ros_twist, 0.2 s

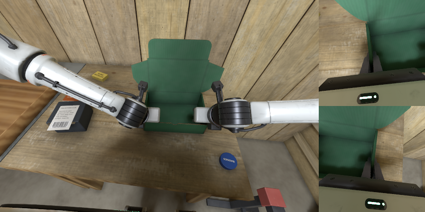R 481 -156 27, 56 0 -83, 0 -100 0, 8. L 480 84 20, 57 0 -82, 0 -100 0, 9. Base. Camera 145 5 481, 65 4 -76, 6 -100 0

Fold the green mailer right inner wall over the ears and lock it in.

right_twist: {linear: {x: 0.000, y: 0.000, z: 0.000}, angular: {x: 0.00, y: 0.00, z: 0.00}}
right_gripper: {position: 0.000}
left_twist: {linear: {x: 0.000, y: 0.000, z: 0.000}, angular: {x: 0.00, y: 0.00, z: 0.00}}
left_gripper: {position: 0.000}
cmd_vel: {linear: {x: 0.000, y: 0.000}, angular: {z: 0.00}}
